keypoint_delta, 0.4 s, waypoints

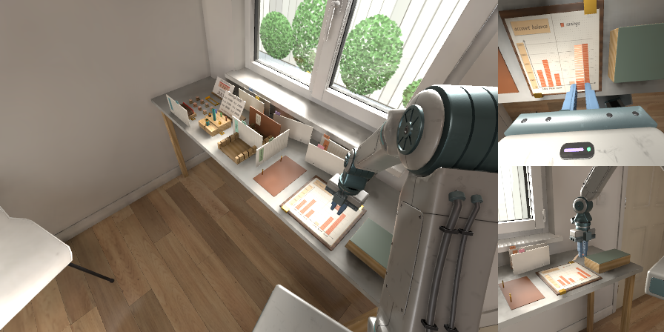R 295 660 403, 0 100 0, 67 0 -74, 15. Base. Camera 1540, 0 74 67, 100 0 0

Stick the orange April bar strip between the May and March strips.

R486523526502499498496500505
